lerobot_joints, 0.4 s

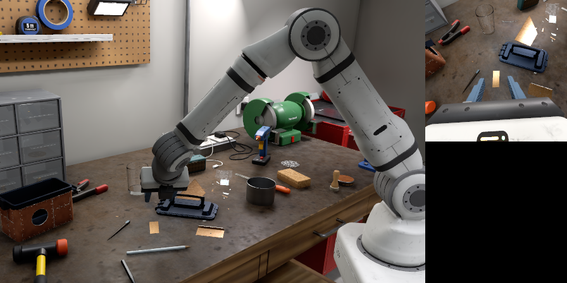R joints -2 33 107 120 -43 121, 627 -116 1010, 23 -59 -78, -95 -32 -4, 50. Torso joints 556. Camera 466 849 1481, 3 -95 -31, -100 -4 4
{"j1.pos": -1.7, "j2.pos": 32.9, "j3.pos": 106.9, "j4.pos": 119.7, "j5.pos": -43.2, "j6.pos": 120.9, "grip.pos": 46, "t1.pos": 556.3}

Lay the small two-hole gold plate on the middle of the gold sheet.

{"j1.pos": -2.0, "j2.pos": 39.7, "j3.pos": 100.8, "j4.pos": 121.6, "j5.pos": -48.0, "j6.pos": 123.0, "grip.pos": 46, "t1.pos": 556.3}
